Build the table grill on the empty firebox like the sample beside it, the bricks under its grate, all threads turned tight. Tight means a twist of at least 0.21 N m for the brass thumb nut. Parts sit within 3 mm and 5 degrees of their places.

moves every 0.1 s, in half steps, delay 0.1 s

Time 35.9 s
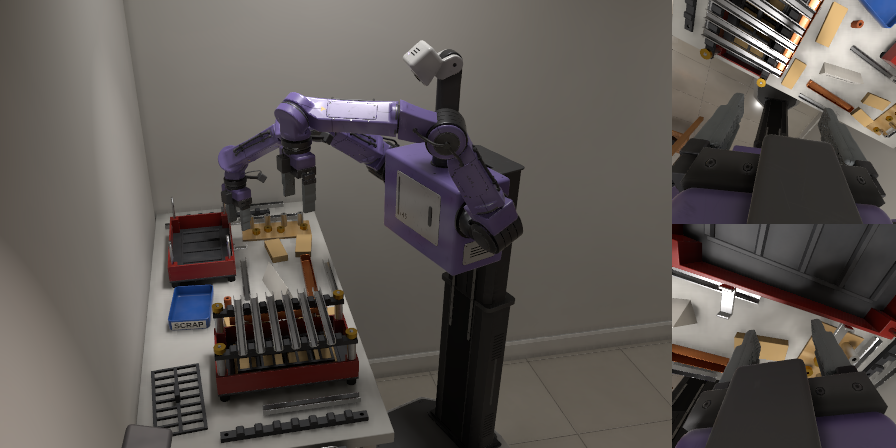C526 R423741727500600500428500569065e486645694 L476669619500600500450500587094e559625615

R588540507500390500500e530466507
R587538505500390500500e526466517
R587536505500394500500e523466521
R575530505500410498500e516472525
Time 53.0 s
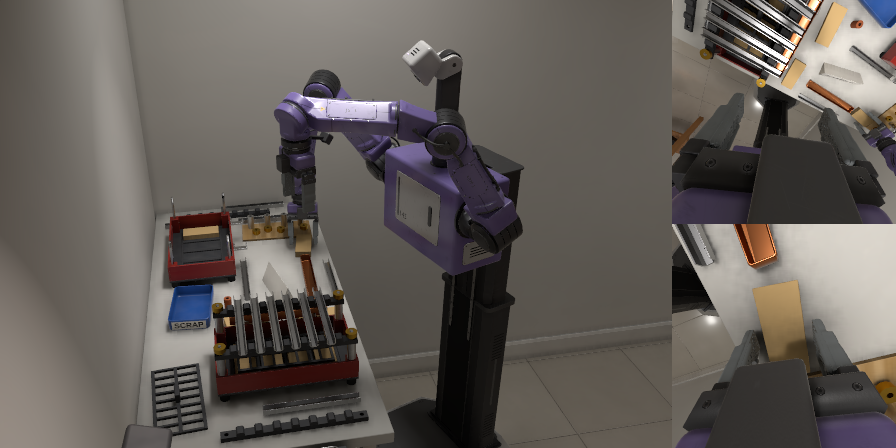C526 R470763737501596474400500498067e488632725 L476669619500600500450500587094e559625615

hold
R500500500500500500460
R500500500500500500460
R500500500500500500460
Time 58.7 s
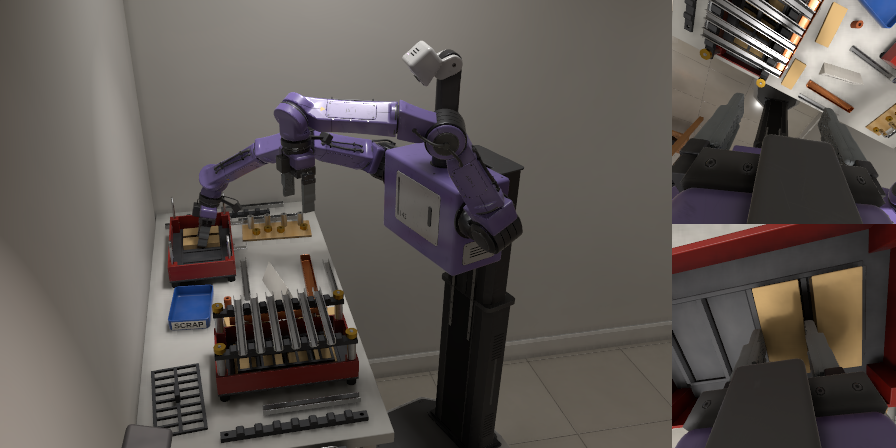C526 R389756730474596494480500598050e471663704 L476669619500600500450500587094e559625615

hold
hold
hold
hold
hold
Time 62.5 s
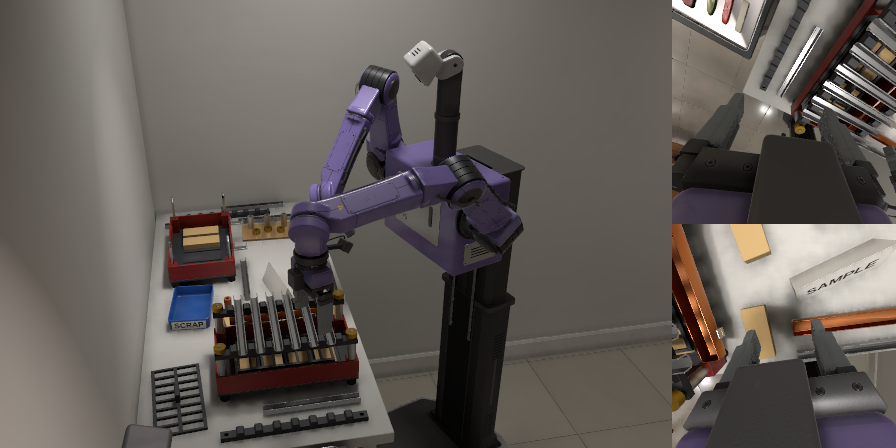C526 R476736652474596495480500598065e524622701 L487699544500600500450500587094e562639580

Re426504544
Re422510545
R502500500e417516548
Re413526549
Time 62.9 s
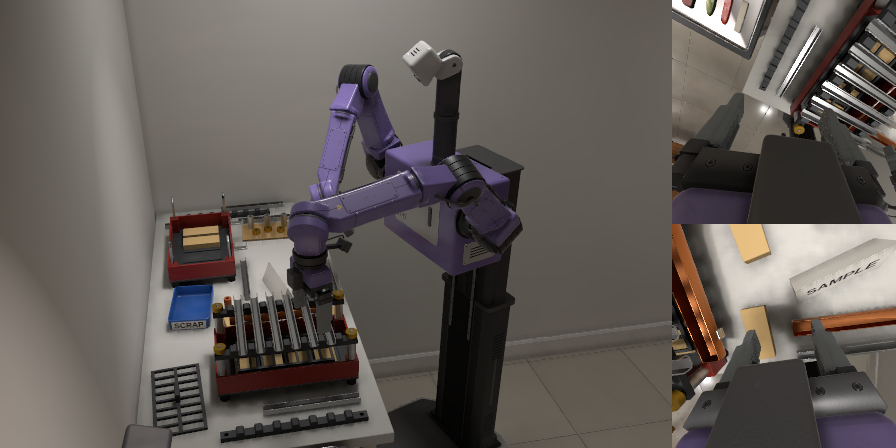C526 R476736652475597495480500598065e511622709 L487699544500600500450500587094e563639580

Re409536552
R510502490e422540534
R544508459e463528480
R575514432e507514431
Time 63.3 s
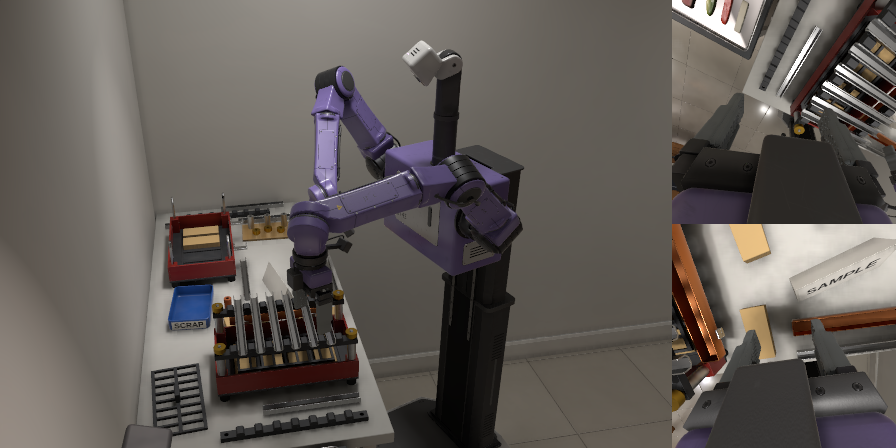C526 R476736652475597495480500598065e495628718 L487699544500600500450500587094e563639580

R583516425e528504416 L503500497
R567512442e526504436
R536506471
hold
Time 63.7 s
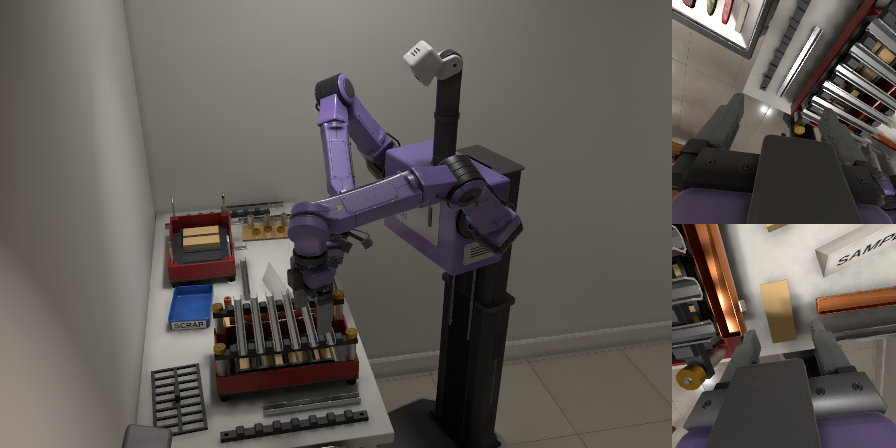C526 R489739640474596495480500598065e497630706 L487699544500600500450500587094e563638580

hold
R498500502
hold
hold
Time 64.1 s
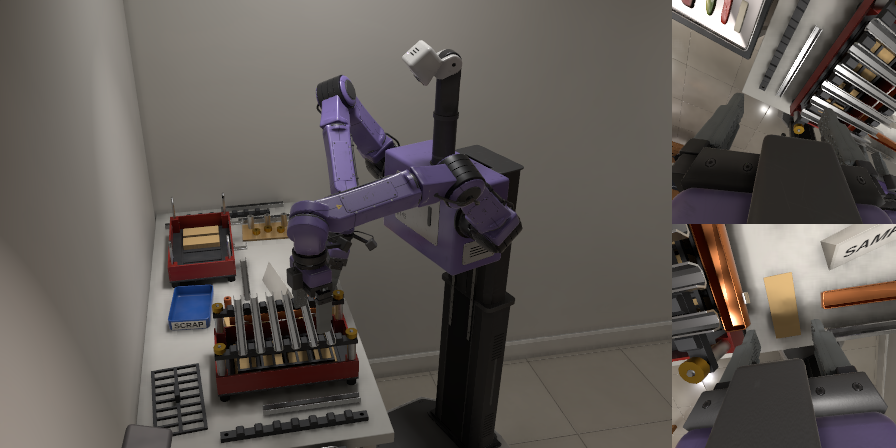C526 R491739639475597495480500598065e498630704 L486699545500600500450500587094e563639580

hold
R498502500
R498502500
L500500500
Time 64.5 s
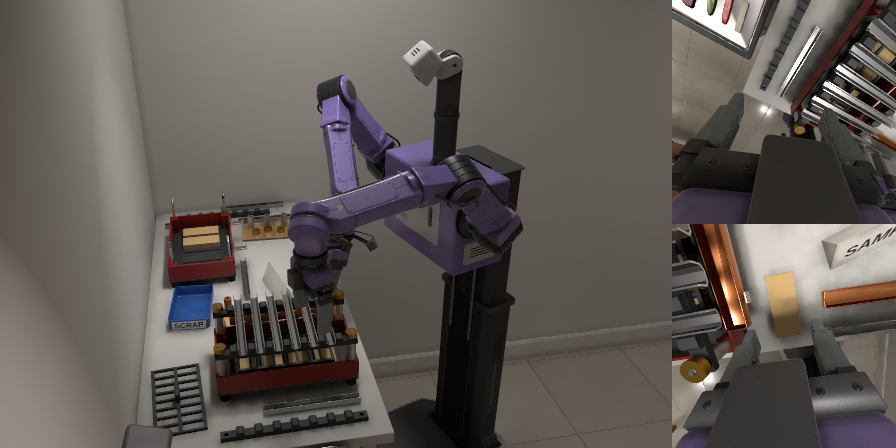C526 R491739639475597495480500598065e498630704 L487699544500600500450500587094e563639580

L502500498
hold
hold
R500520500
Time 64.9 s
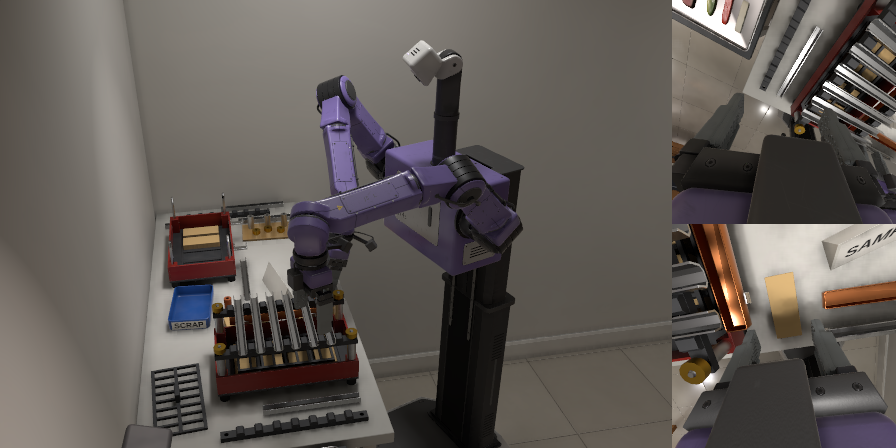C526 R491739639475597495480500598065e498630704 L487699544500600500450500587094e563639580

R500544500
R500574500
R500590500e501534440
R500588500e501538440
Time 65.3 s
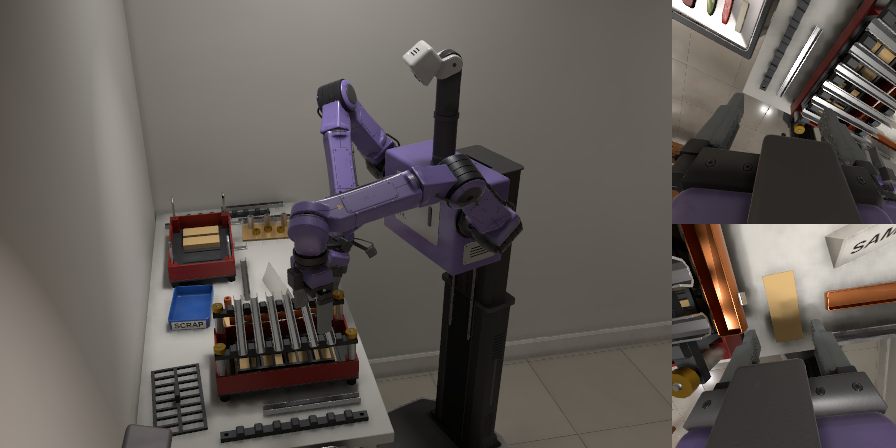C526 R491746639475597495480500598065e498632699 L487699544500600500450500587094e563639580

R502576502e502534448
R500554502
R502538502
R500520500
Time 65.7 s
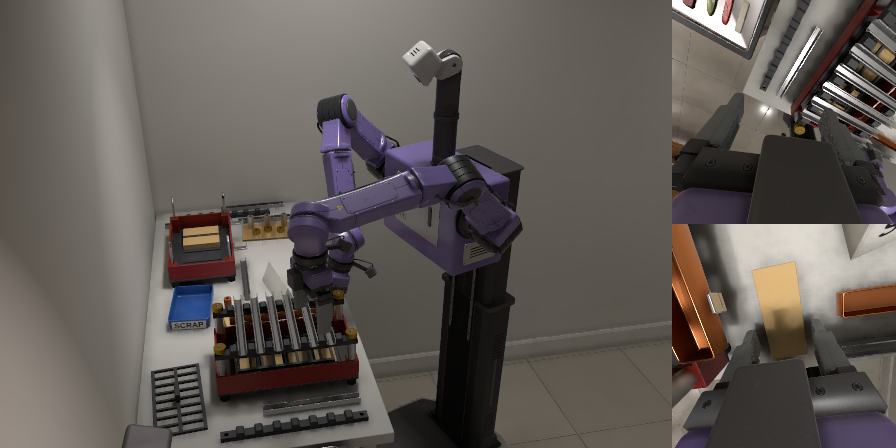C526 R491761639475597495480500598065e499638689 L487699544500600500450500587094e563639580

hold
hold
hold
R500500502500500500460
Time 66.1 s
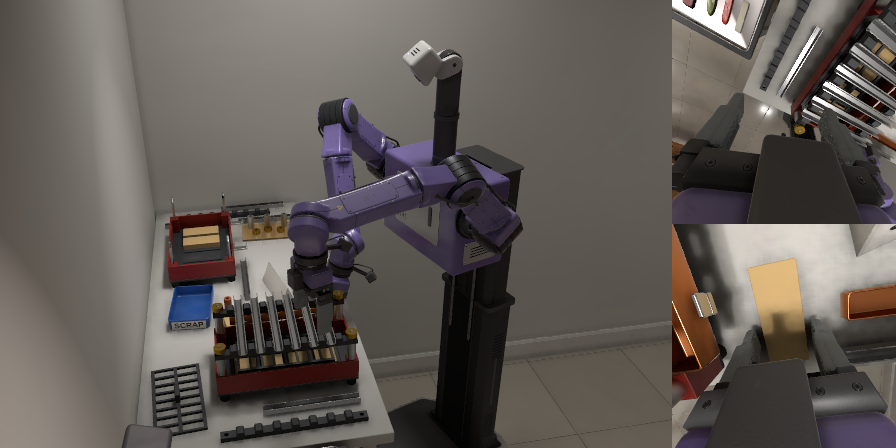C526 R491763639475597495480500598065e499640687 L487699544500600500450500587094e563639580

R500500500500500500460
R500500500500500500460
R500500500500500500490
R500500500500500500490
R500500500500500500490
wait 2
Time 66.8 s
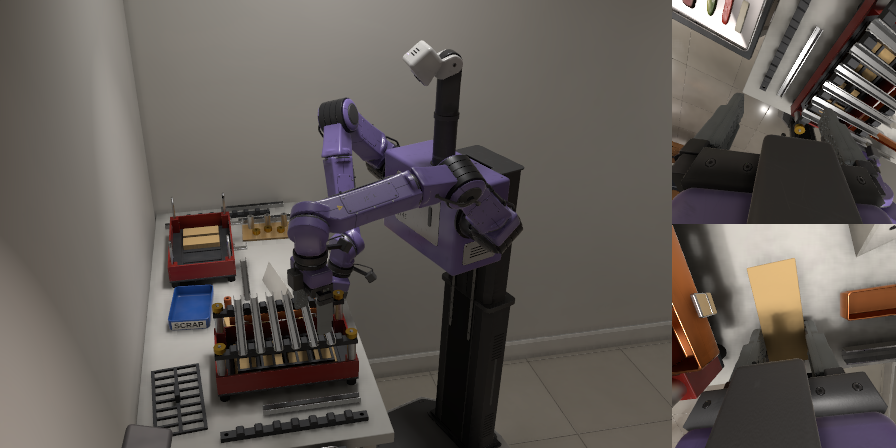C526 R491763639475597495480500598050e499640687 L487699544500600500450500587094e563639580

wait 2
R500470500
R498436500
R495394503e487454579
R488370511e485452598
R469366528e482456617
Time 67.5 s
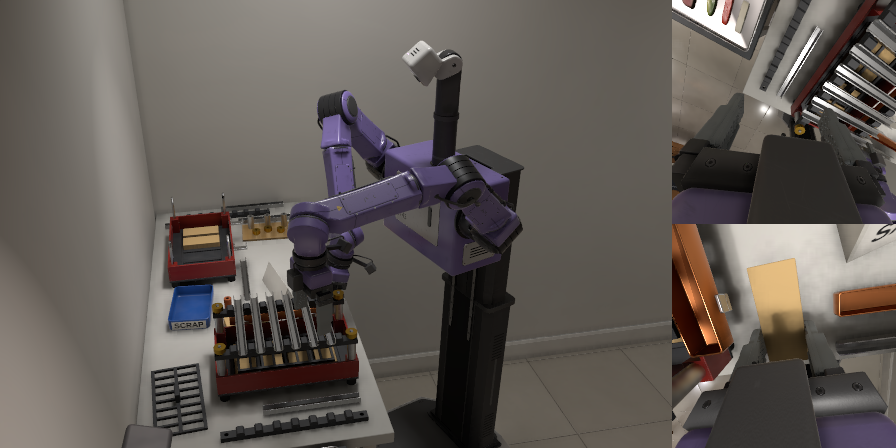C526 R490754639475597495480500598050e499635694 L487700544500600500450500587094e563639580

R445378545e479466624
R417410566e473484625
R399438580e468498622
R390462591e468512618
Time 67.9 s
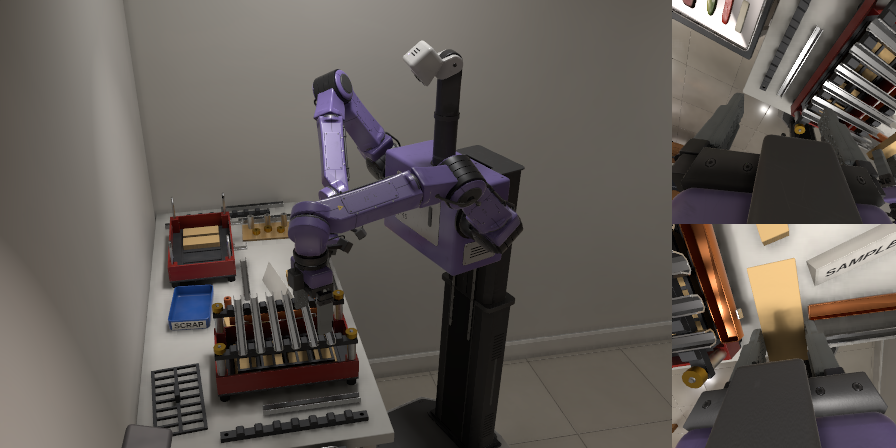C526 R482732646475597494480501598050e495628716 L487699544500600500450500587094e563639580

R387472596e471520613
R385476596e476528608
R384476594e482534603
R384476594e487540595
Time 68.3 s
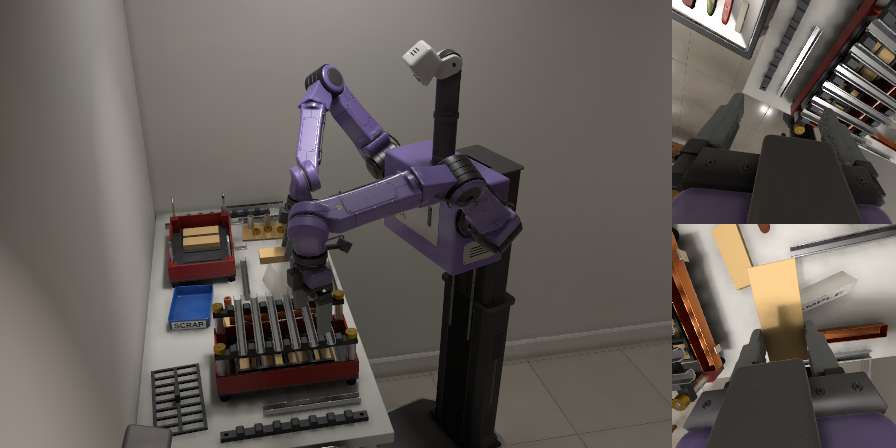C526 R462726663475597494480501598050e489632738 L487699544500600500450500587094e563638580

R382478595e490542589
R383478597e491544578
R383478597e493544567
R384476594e493544557
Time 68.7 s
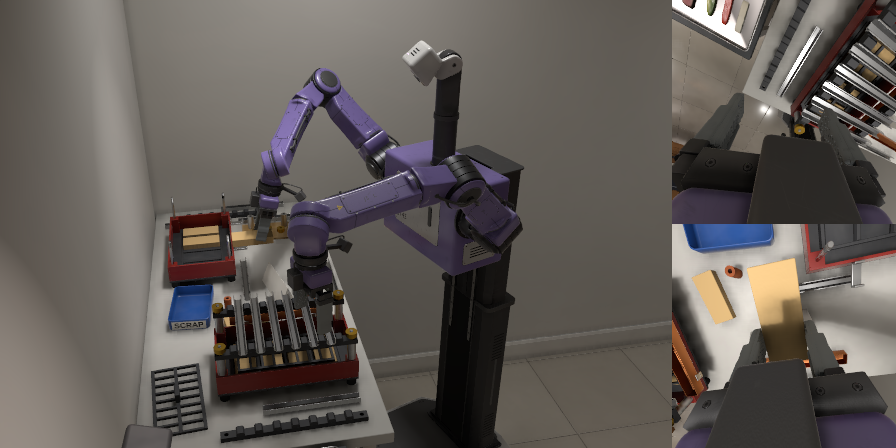C526 R441722679475597494480501598050e487639754 L487699544500600500450500587094e563639580

R384476594e492542545
R384476594e490540535
R385482596e485538524
R386500594500500502500e478538513
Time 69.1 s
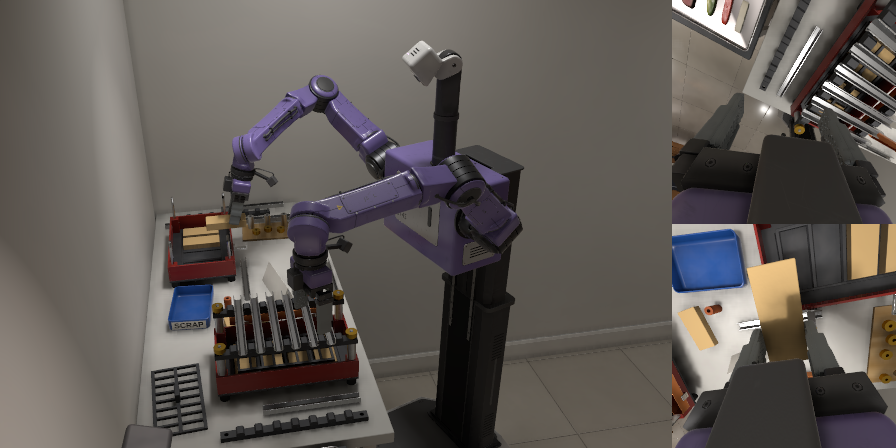C526 R420718696475597494480501598050e485647764 L487699544500600500450500587094e563639580

R391528589e472542504
R416570571e469546499
R443602548e470546497
R471604525e476538495
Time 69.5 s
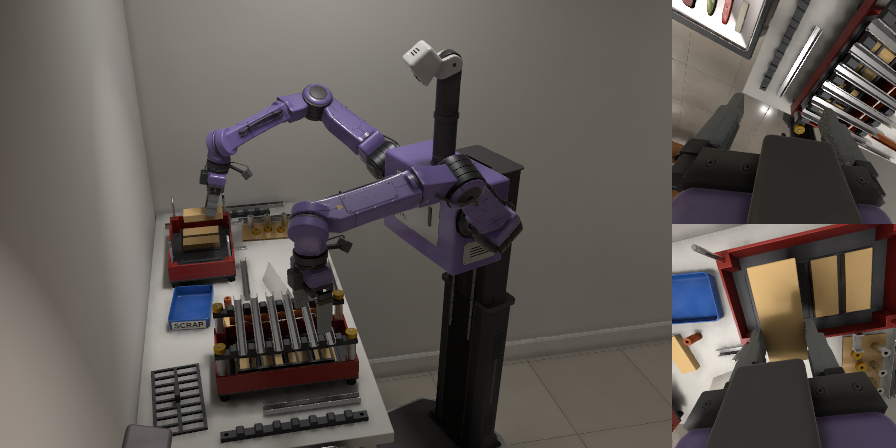C526 R401722712476597494480501598050e480655765 L487699544500600500450500587094e563639580

R488582511e482526494
R498544502e491514498
R502518500
hold
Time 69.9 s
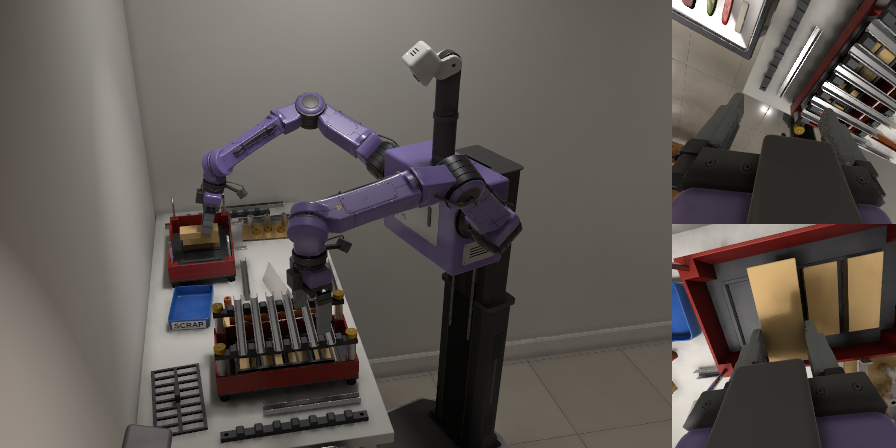C526 R397738715475597494480500598050e477660764 L486699544500600500450500587094e563639580

hold
hold
R500528500
R502558502
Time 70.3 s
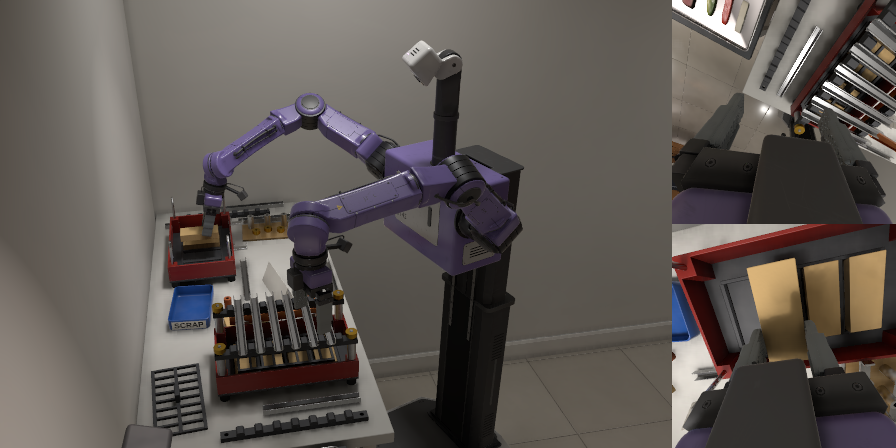C526 R397739715475597494480500598050e477661764 L487699544500600500450500587094e563639580

R502576502
R500568502
R500548500
R502530500
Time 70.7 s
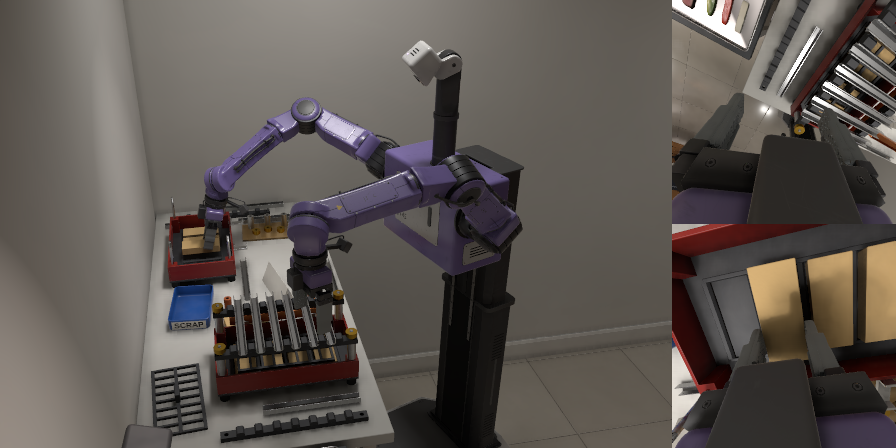C526 R397752715475597494480500598050e474664762 L487699544500600500450500587094e563639580

R502518500e496510499
R502514500e496512501
R500510500
hold
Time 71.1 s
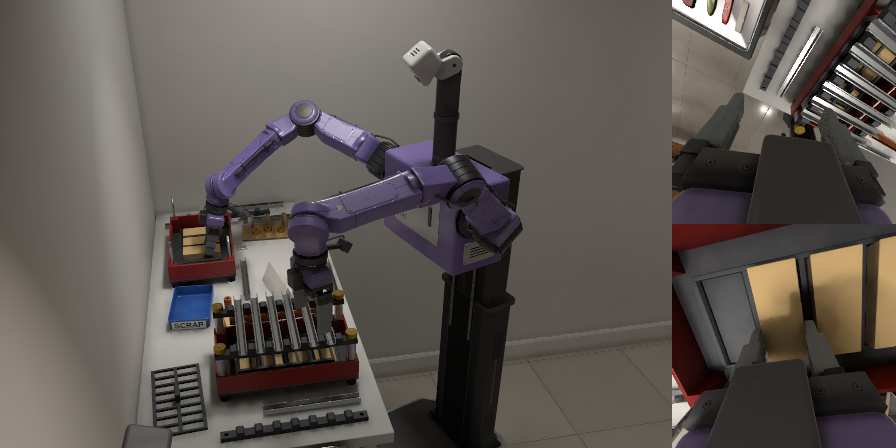C526 R397756715475597494480500598050e473666761 L487699544500600500450500587094e563639580

hold
R500500500500500500510
R500500500500500500505
hold
hold
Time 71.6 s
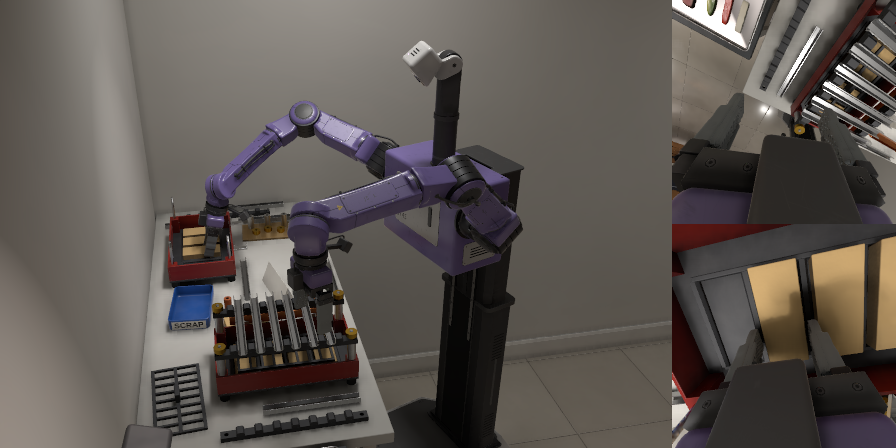C526 R397756715475597495480500598055e473666761 L487699544500600500450500587094e563639580

hold
hold
R502468500
R502434498
R503392495
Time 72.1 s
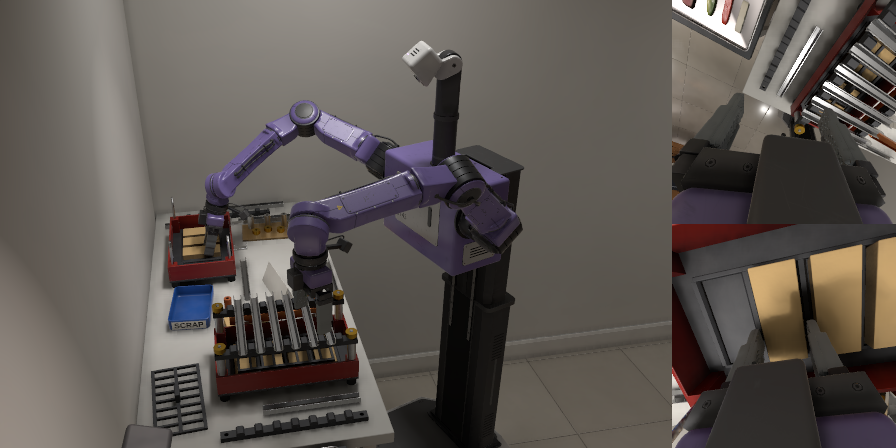C526 R397754715475597494480500598055e473666762 L487699544500600500450500587094e563639580

R508372488e524462513
R518368463501498496500
R532384433503496493503
R547420401504494489500
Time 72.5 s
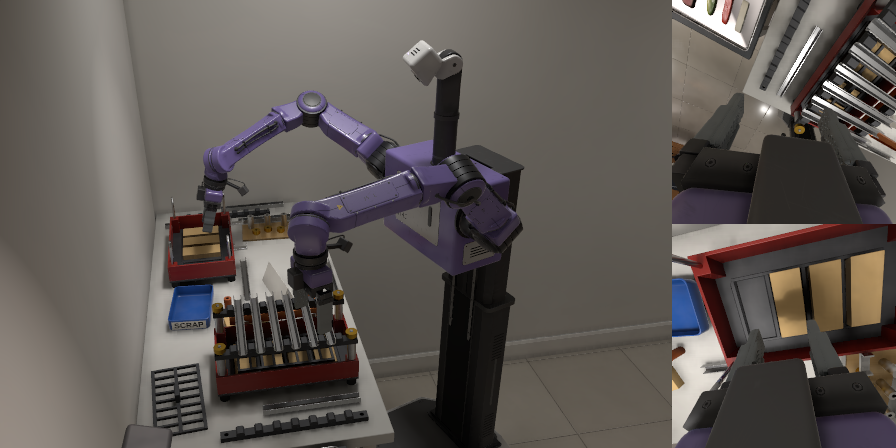C526 R399732712476597494479501598055e477659764 L487699544500600500450500587094e563639580

R558452378504494489504e492456430
R565480364503494487500e486466419
R567492362503494487500e484474411
R567498364503492487500e486478405
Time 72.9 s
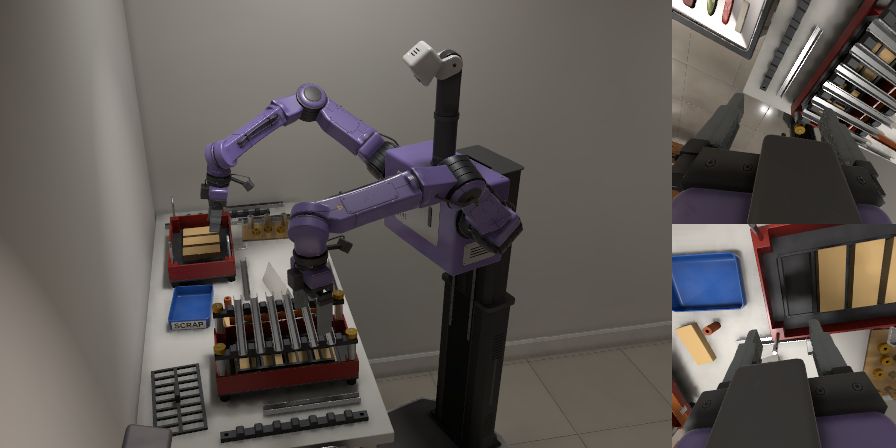C526 R409723690482598496476500597060e477650752 L487699544500600500450500587094e563639580

R567500364503492487503e489486400
R567498364501492487500e493490397
R567498362501494487500e496498394
R565502364502494489500e498506392
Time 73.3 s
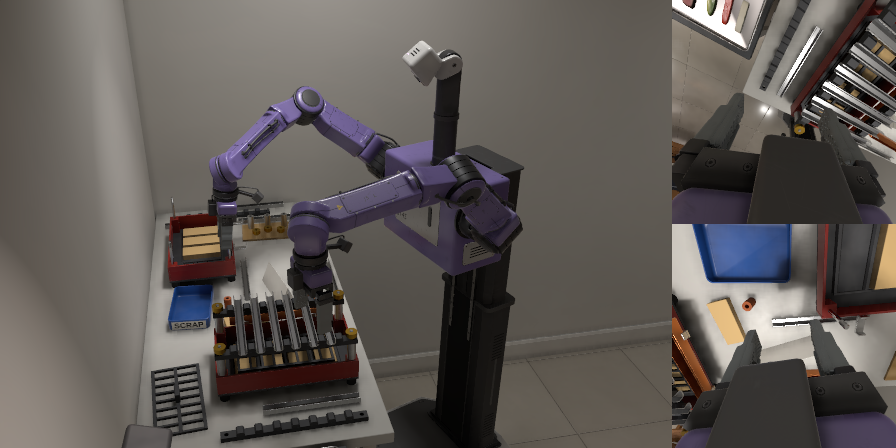C526 R421723665491600498471500596063e475647734 L487699544500600500450500587094e563639580

R564514366504494489503e499518389
R558542378504494489500e498534394
R550576396502494491500
R533610431501496494500
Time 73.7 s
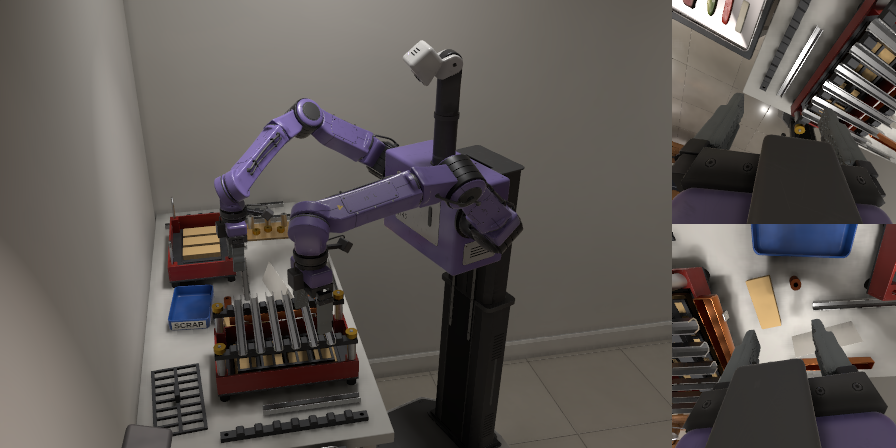C526 R433727641498600500468499595066e474649714 L487699544500600500450500587094e563638580

R518628463
R506616488
R500590498e485544487
R497550503
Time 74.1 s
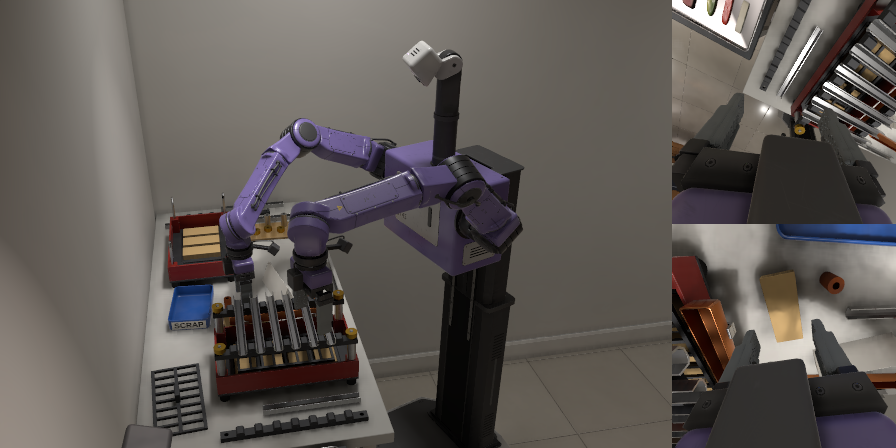C526 R437748633500600501466500594066e473659702 L487699544500600500450500587094e563639580

hold
hold
hold
hold
hold
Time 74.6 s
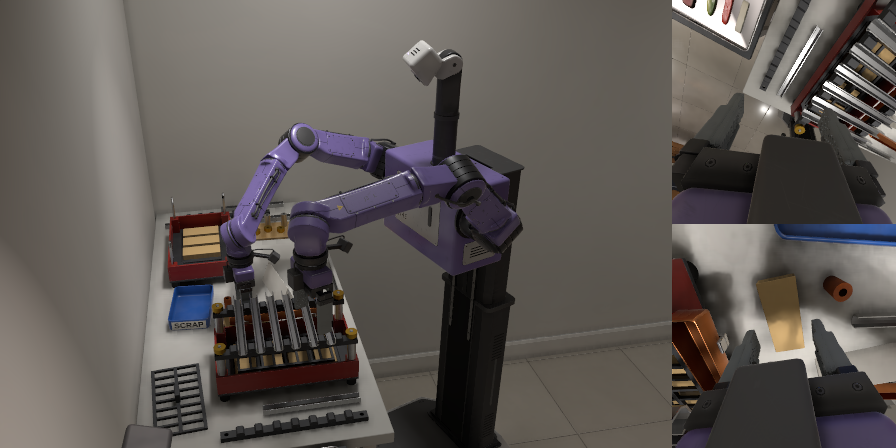C526 R436752634500600500466500594066e471663702 L487699544500600500450500587094e563639580

R498500502
hold
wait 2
R502516500500498500500
R502534500
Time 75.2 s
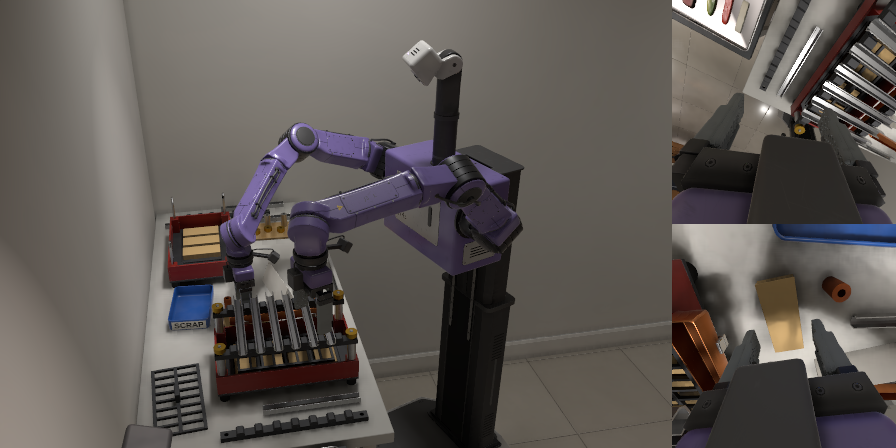C526 R436753634500600500466500594066e471663702 L487699544500600500450500587094e563639580

R502548500
R500548500
R502542500
R502532500
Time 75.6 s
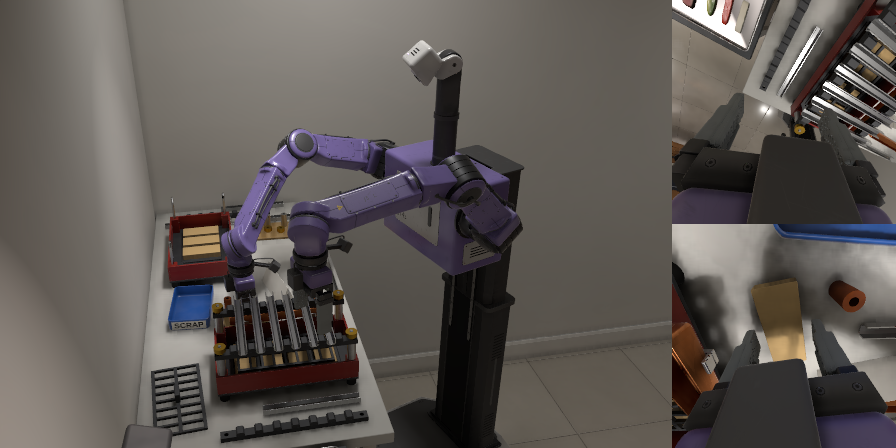C526 R436761634500600500466500594066e471666700 L487699544500600500450500587094e563639580

R502518500
hold
hold
R500500502500500500460
